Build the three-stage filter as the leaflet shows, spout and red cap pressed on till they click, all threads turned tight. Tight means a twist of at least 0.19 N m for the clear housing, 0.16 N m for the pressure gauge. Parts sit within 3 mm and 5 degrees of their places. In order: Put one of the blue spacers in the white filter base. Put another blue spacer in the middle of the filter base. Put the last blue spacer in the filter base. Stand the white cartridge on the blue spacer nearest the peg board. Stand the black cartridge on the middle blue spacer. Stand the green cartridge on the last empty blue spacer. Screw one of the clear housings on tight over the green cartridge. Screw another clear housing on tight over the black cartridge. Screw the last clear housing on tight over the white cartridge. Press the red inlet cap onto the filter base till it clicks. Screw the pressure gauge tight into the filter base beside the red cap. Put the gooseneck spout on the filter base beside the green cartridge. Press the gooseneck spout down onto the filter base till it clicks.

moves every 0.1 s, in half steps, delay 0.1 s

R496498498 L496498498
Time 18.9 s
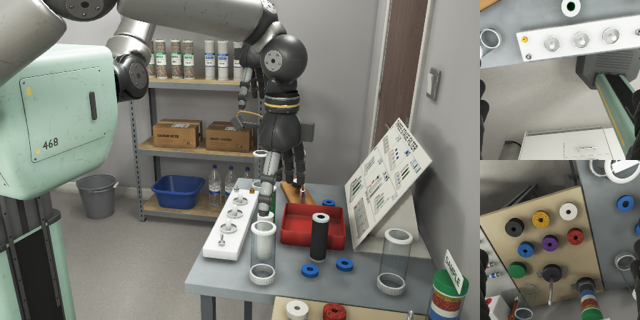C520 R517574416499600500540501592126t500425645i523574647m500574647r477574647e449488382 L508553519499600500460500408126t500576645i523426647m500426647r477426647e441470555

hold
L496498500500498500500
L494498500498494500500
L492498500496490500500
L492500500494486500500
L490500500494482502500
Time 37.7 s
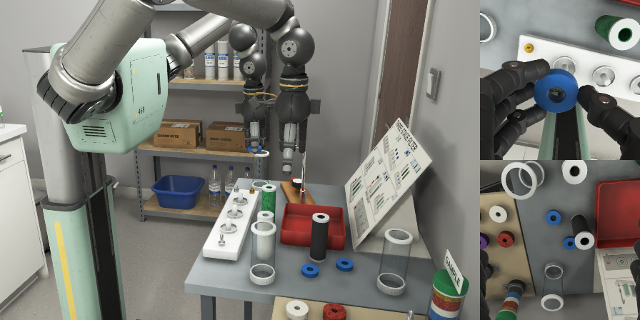C520 R527573458499600500519500598126t500425645i523574647m500574647r477574647e467482415 L508592529505600504494504400036t500524644i523482645m500471647r477481645e504489595

L454610491
L480612497500502500500
L492594500
L496564502
L498530502
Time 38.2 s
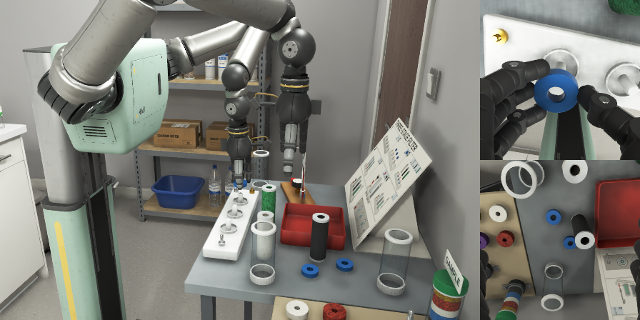C520 R528573457499600500519500598126t500425645i523574647m500574647r477574647e467482415 L500619527505600504491505401036t500524644i523482645m500471647r477481645e515505583

L498508500
hold
L498498500
hold
L498502500
L498508498502500502500
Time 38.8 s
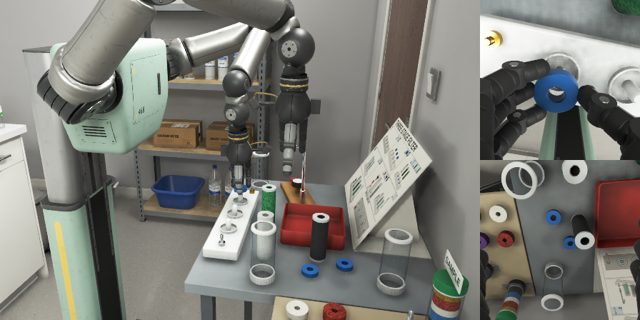C520 R527573457499600500519500598126t500425645i523574647m500574647r477574647e467482415 L500621527505600504491504401036t500524644i523482645m500471647r477481645e517508582

L498510498
L500508500
L500508500
L498510500
L498510502
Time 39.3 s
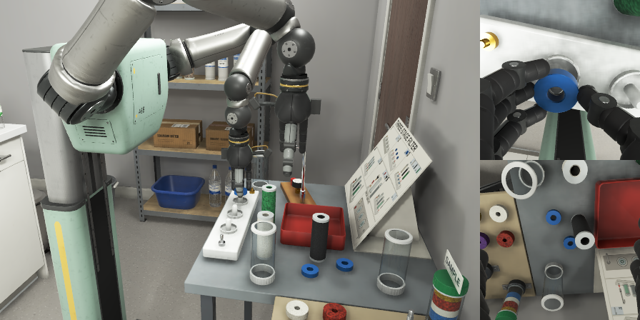C520 R527573457499600500519500598126t500425645i523574647m500574647r477574647e467482415 L500624527504600505491505401036t500524644i523482645m500471647r477481645e518510581

L498510502
L498510500
L498508500
L498508500
L498510500
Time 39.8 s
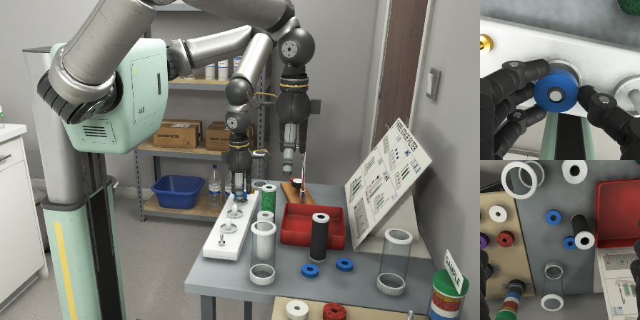C520 R527573458499600500519500598126t500425645i523574647m500574647r477574647e467482415 L500627527504600505491505401036t500524644i523482645m500471647r477481645e518513580

L498510500t500491498m500516496
L498510500
L498510500
L498508500
L498498500t500492498i500499500m500512497r500501500
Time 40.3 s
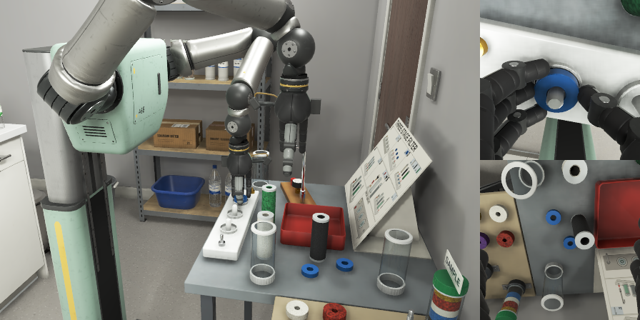C520 R527573458499600500519500598126t500425645i523574647m500574647r477574647e467482415 L500630527504600505491505401036t500524645i523482645m500471647r477482645e519515580

Lr500500501
Lm500514496
hold
hold
hold
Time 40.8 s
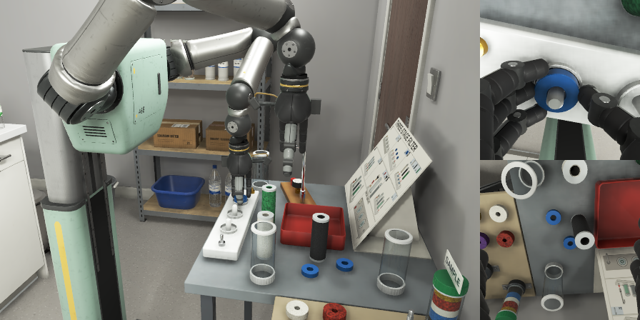C520 R527573458499600500519500598126t500425645i523574647m500574647r477574647e467482415 L500630527504600505491505401036t500525645i523481645m500472647r477482645e519515580

R504508500500506500500t500501500i500499500m500499500r500499500 Lt500494498m500510497
R510518500500512500500t500505500i500495500m500495500r500495500 L498500500500498500500t500498499m500504499
R520532499500522500500t500508500i500492500m500492500r500492500 Lt500501500m500500501
R528544499500530500500t500510500i500491500m500491500r500491500 Li500499500m500499500r500499500
R534556499500536500500t500510500i500490500m500490500r500490500 Lt500501500i500498500
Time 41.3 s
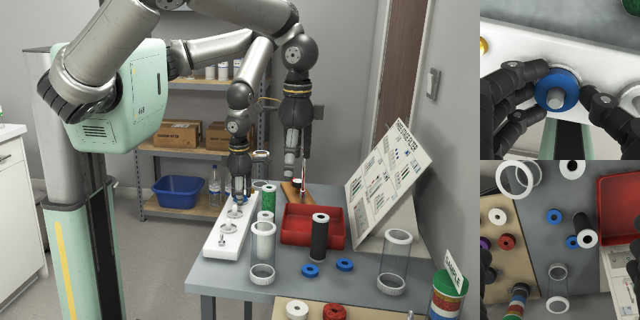C520 R530577457499600500528500596121t500429645i523568647m500568647r477568647e470485415 L500630527504600505492505400038t500526645i523481645m500470647r477481646e519515580

R538560499500540498500t500508500i500490500m500490500r500490500 L498496502t500501500i500498500m500499499r500498500
R538564499500542498500t500507499i500489499m500489499r500489499 L498476502t500503500i500497500m500498500r500496500
R538564499500544500500t500506499i500489499m500489499r500489499 L498452502t500507500i500492501m500495500r500490501
R538562499500542500500t500506500i500489500m500489500r500489500e537548521 L500422508t500509500i500488501m500493500r500487501
R540564499500542498500t500507499i500489500m500489500r500489500e535548521 L507400518500502500500t500507500m500495500
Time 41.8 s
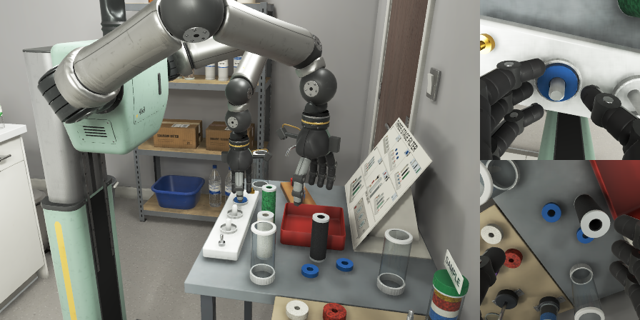C520 R541594457499600500562500579092t500442645i523552646m500552646r477552646e480497418 L500625527504600505492505400044t500529645i523477645m500468647r477477646e518512581

R540564499500542498500t500508499i500489500m500489500r500489500e533552521 L519396539i500493501m500498500
R538564499500544498500t500509500i500495500m500495500r500495500 L532408563m500501500r500497500
R538564499500542498500t500510500i500495500m500495500r500495500 L543428581498500502500m500502499
R540564499500542498500t500510500i500496500m500496500r500496500 L553444590m500503499
R538564499500540500500t500510500 L555460596e445502598
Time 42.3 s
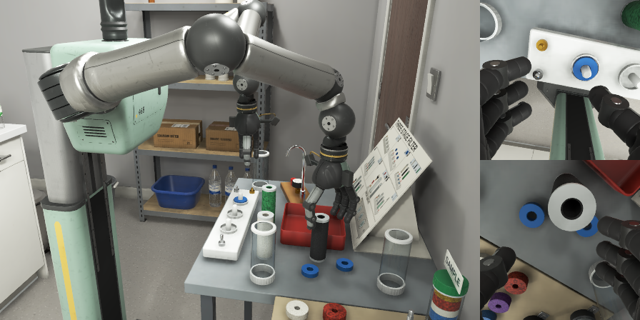C520 R552611456500600501588500548070t500452645i523540646m500540646r477540646e489511424 L507601539504600504491504401054t500535645i523467647m500464647r477467646e506498604

R536562497500538500500t500510499i500493499m500493499r500493499 L555470598500500502500m500501500e447510586
R532560495500534498500t500501500i500499500m500499500r500499500 L557472600e448518578
R524552497500528498500t500501500 L557474600500500500500e452520566
R514538498500518498500t500501501 L555474598500500500500e458518551
R506526498500510498500t500501500 L555472598500500500500e461502535
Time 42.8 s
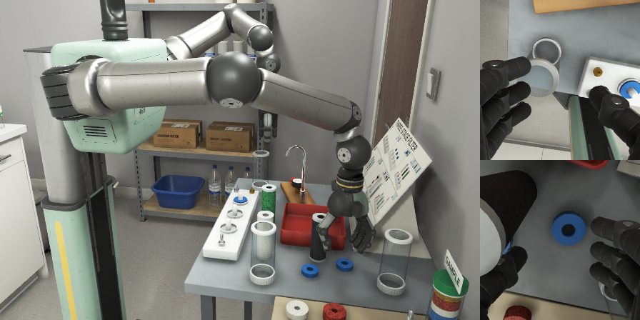C520 R562628455499600501599501516056t500461645i523535646m500535646r477535646e495527433 L524592566502600503491503400052t500536645i523467647m500466646r477466646e491501629

R502512498t500501500 L557472598500500500500e467496525
L557472598e477500519
L555474598500500500500e488504510
R496498498 L557474598e494496502
L559474598500502500500e504486490
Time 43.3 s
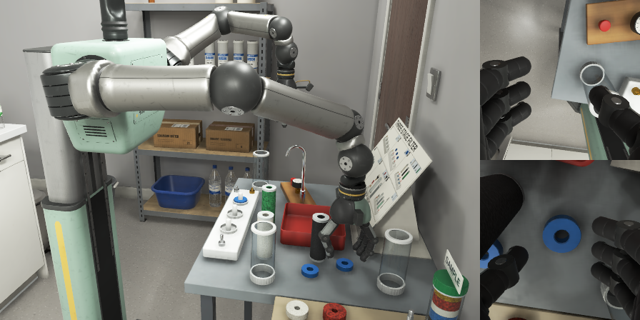C520 R563632455500600500599500512056t500462645i523536646m500536646r477536646e496530434 L540585594501600501491501400052t500536645i523467647m500466646r477466646e482503637

L557474598e511482482
L557478598e521486477
L553482592e531490471
L540494571500500500500
L525504545
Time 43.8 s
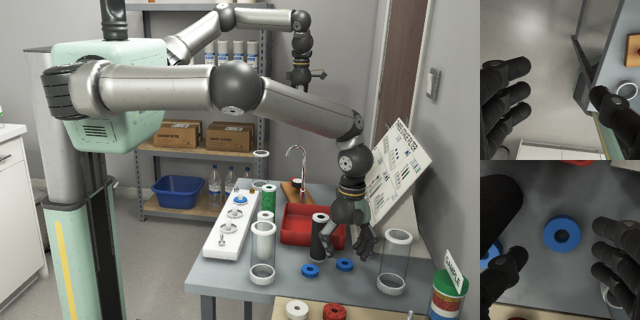C520 R563632455500600500599500512056t500462645i523536646m500536646r477536646e496530434 L557579621500600500491500400052t500536645i523467647m500466646r477466646e484500634

L511504520
L500500502
hold
hold
L498498498
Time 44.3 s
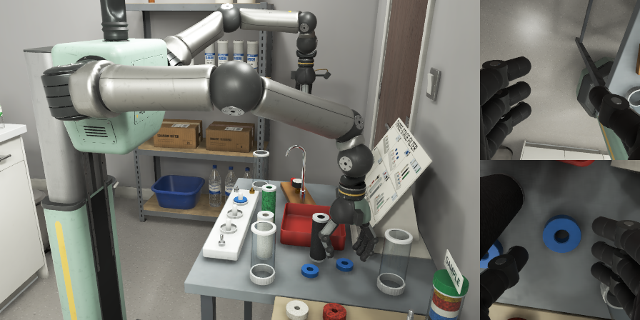C520 R563632455500600501599500512056t500462645i523536646m500536646r477536646e496530434 L561580627499600500491500400052t500536645i523467647m500466646r477466646e487500632

hold
R498508500
R500522500500502502500
R500532502
R498532502
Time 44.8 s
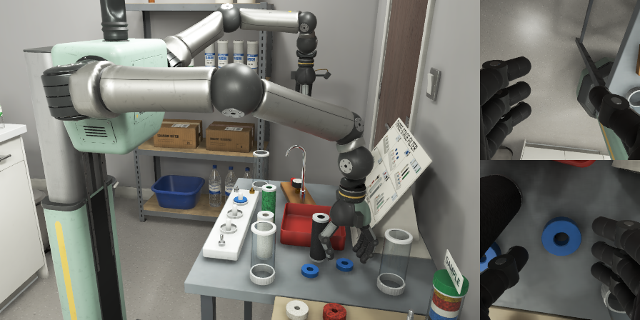C520 R564635455499600500599501511056t500462645i523536646m500536646r477536646e497533436 L561580627500600500491500400052t500536645i523467647m500466646r477466646e487500632

R496524500
R496512498
hold
hold
hold
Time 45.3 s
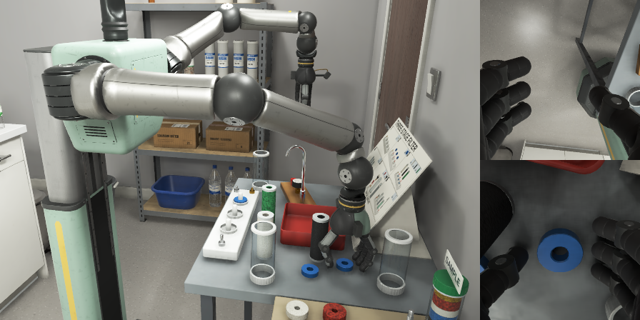C520 R564639456499600500599501511056t500462645i523536646m500536646r477536646e497536437 L561580627500600500491500400052t500536645i523467647m500466646r477466646e487500632

Rt500504500i500497500m500497500r500497500
Rt500507500i500493500m500493500r500493500
Rt500510500i500490500m500490500r500490500
Rt500511500i500489500m500489500r500489500
R496500498t500507499i500498500m500498500r500498500
Rt500513497i500495499m500495499r500495499
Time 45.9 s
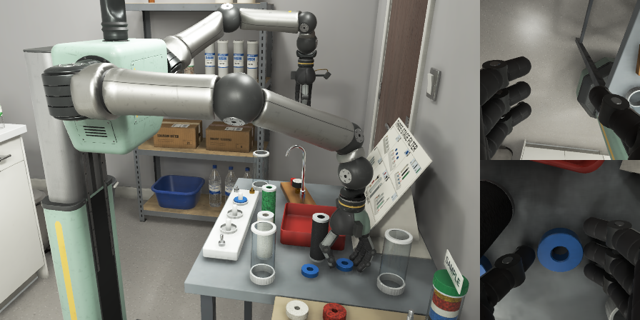C520 R564639456499600500599501511040t500470645i523527646m500527646r477527646e497536437 L561580627499600500491500400052t500536645i523467647m500466646r477466646e487500632

Rt500516495i500493498m500492498r500494498
Rm500491498
R496492498t500513496i500494499m500487498r500494499
R496478498m500485497
R498466498t500512497i500496500m500482496r500497500
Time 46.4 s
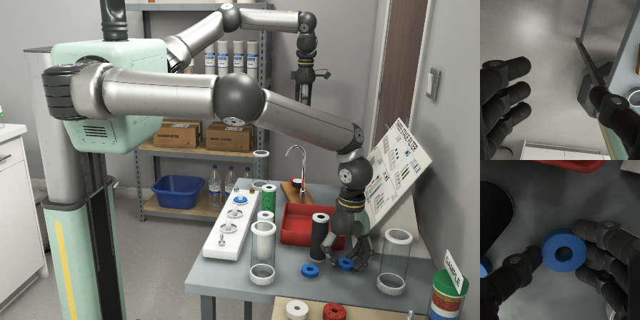C520 R563639456499600500599501511035t500477644i523519645m500530647r477520645e497535437 L561581627499600500491500400052t500536645i523467647m500466646r477466646e487500632

R496462500i500496499m500481495r500497500
R496470498
R496486498t500513496
hold
hold
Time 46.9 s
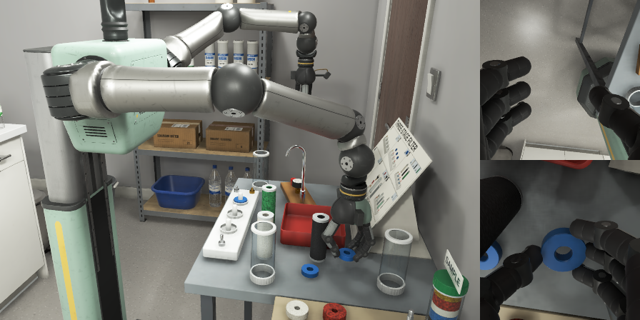C520 R563632456499600500599501511034t500477644i523517645m500529647r477518645e497531435 L561580627500600500491500400052t500536645i523467647m500466646r477466646e487500632

hold
R496498498
hold
R494496496
hold
Rt500512497i500498500r500499500
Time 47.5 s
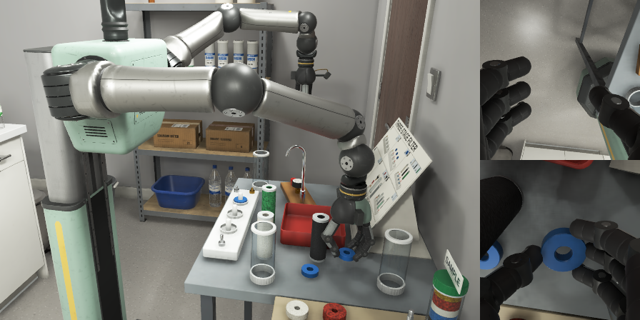C520 R563632456499600500599501511034t500477644i523517645m500529647r477517645e496531435 L561580627499600500491500400052t500536645i523467647m500466646r477466646e487500632

hold
hold
R496476498500494500500t500510497i500499500m500488498r500500499e500482508
R496448498500488500500t500508498i500500499m500489498r500501500
R496414498500482498500t500506499i500501500m500490498r500502501
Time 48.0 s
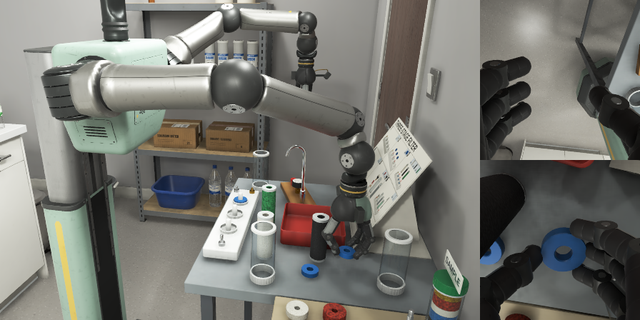C520 R563629456499600500599501514035t500476645i523518645m500529647r477518645e496529435 L561581627499600500491500400052t500536645i523467647m500466646r477466646e487500632

R492396500500476498500t500505499i500501500r500502501
R480400509500474500500m500485496
R465422523500472500500i500501500m500489497
R437454542500470500500t500504499m500490498e479450479
R414478559500466500500e477460471
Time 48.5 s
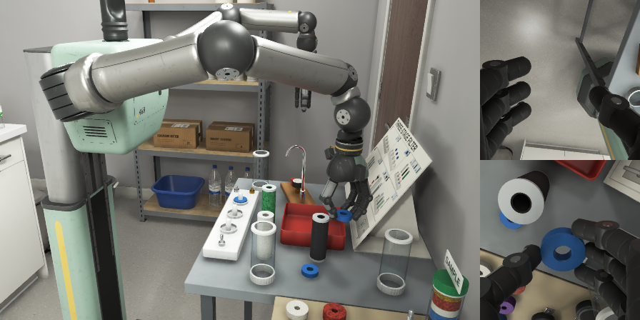C520 R558606459501600500593499537035t500475645i523519645m500528647r477520646e492512431 L561581627499600500491500400052t500536645i523467647m500466646r477466646e487500632

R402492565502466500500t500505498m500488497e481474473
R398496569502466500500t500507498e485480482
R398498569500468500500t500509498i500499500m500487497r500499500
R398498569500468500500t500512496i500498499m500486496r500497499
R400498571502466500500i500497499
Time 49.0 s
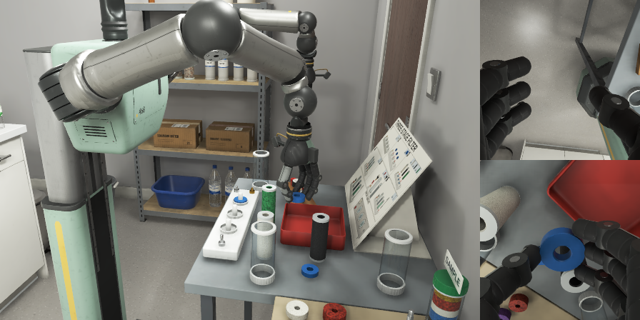C520 R532604478501600500577499564035t500475645i523519645m500528647r477519646e487504424 L561580627499600500491500400052t500536645i523467647m500466646r477466646e487500632

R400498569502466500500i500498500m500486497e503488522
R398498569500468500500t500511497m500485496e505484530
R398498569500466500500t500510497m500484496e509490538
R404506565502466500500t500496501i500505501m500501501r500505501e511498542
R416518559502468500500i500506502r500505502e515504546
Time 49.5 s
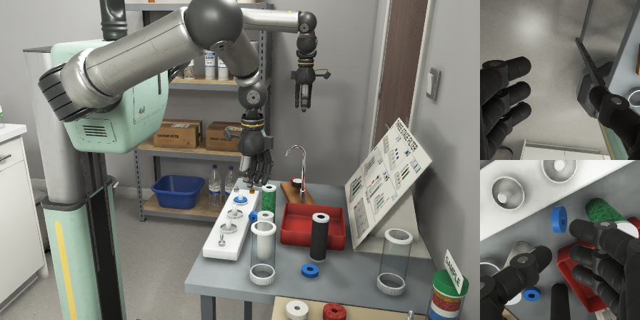C520 R506604498502600501553498585013t500484642i523517645m500515644r477517645e487500430 L561580627499600500491500400052t500536645i523467647m500466646r477466646e487500632

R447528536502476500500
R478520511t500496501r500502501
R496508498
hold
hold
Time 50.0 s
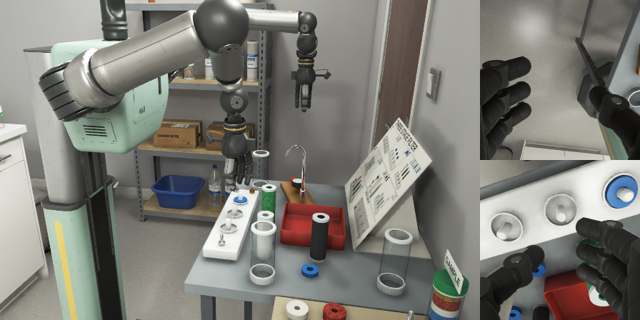C520 R497608505502600503541497591027t500477644i523523647m500522646r477522647e490502437 L561581627499600500491500400052t500536645i523467647m500466646r477466646e487500631

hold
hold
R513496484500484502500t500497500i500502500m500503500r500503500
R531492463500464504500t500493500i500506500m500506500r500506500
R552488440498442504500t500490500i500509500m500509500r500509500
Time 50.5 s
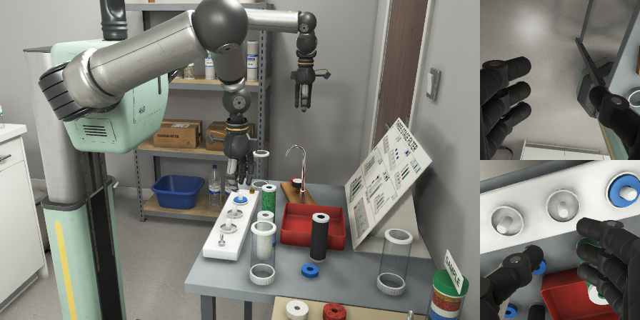C520 R499608503500600503533497594030t500475645i523524647m500523646r477524647e490502435 L561581627500600500491500400052t500536645i523467647m500466646r477466646e487500632

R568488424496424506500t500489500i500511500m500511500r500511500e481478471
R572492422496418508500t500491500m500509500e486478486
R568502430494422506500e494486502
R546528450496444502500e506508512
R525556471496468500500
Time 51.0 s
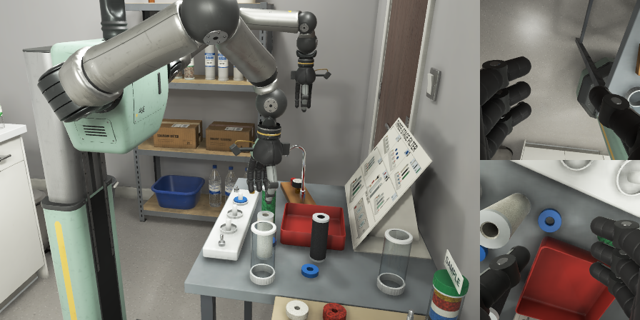C520 R516607484494600498468500595054t500463645i523535647m500535646r477535647e486498429 L561581627500600500491500400052t500536645i523467647m500466646r477466646e487500632

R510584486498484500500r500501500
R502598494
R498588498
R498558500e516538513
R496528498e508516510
